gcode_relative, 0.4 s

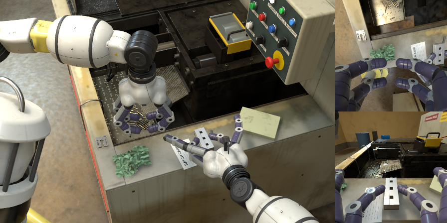R 834 -51 893, 57 78 -26, 81 -59 0, 202, tips 29 -143 223, 29 133 227, -29 31 233, -29 -30 233. L 675 106 989, -3 1 -100, 66 -75 -2, 22, tips 29 24 210, 29 -23 211, -29 -24 210, -29 24 210. Camera -37 -477 2101, 55 37 -75, 56 -83 0

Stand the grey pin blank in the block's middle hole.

T1 G91 G1 X-51.2 Y-48.8 Z30.4 A0.1 B-0.3 C2.6 S201.7
T2 G91 G1 X66.1 Y-59.1 Z-22.4 A0.0 B0.0 C0.0 S21.8
